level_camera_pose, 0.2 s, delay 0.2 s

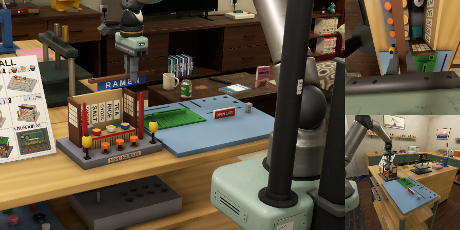R -104 473 1574, 1 100 0, -57 0 82, 15. Base. Camera 701, 1 35 94, 100 -4 0
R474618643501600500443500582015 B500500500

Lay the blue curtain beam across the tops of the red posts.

R468628638500600500443500582000
